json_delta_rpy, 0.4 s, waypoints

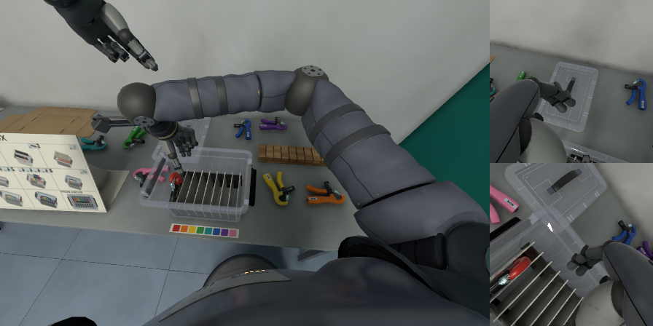R 451 93 228, -31 -5 -95, 95 -11 -30, 75, tips 15 2 124, 24 92 126, 6 92 125, -9 40 66, -21 39 60. L 550 95 462, -8 -48 -87, -92 -31 25, 75, tips 15 -2 124, 24 -92 125, 6 -92 126, -10 -40 66, -22 -39 59. Base. Camera 122 -17 619, 57 -14 -81, -24 -97 0

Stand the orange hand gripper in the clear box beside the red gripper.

{"right": {"position": {"x": -13.1, "y": -85.6, "z": 27.3}, "rotation": {"roll": 5.5, "pitch": 1.4, "yaw": 25.9}, "thumb": {"thumb_x": 0.1, "thumb_y": -0.4, "thumb_z": -0.1}, "index": {"index_x": 0.2, "index_y": 0.4, "index_z": -0.1}, "middle": {"middle_x": 0.0, "middle_y": 0.5, "middle_z": 0.0}, "ring": {"ring_x": -0.1, "ring_y": -0.3, "ring_z": -0.5}, "little": {"little_x": 0.1, "little_y": 0.1, "little_z": -0.2}}, "left": {"position": {"x": -45.3, "y": -26.3, "z": -34.6}, "rotation": {"roll": -2.4, "pitch": -19.0, "yaw": 6.7}, "thumb": {"thumb_x": 0.1, "thumb_y": -0.2, "thumb_z": 0.0}, "index": {"index_x": -0.1, "index_y": 0.4, "index_z": -0.1}, "middle": {"middle_x": 0.0, "middle_y": -0.2, "middle_z": 0.0}, "ring": {"ring_x": 0.0, "ring_y": -0.1, "ring_z": 0.1}, "little": {"little_x": 0.2, "little_y": 0.0, "little_z": 0.0}}}
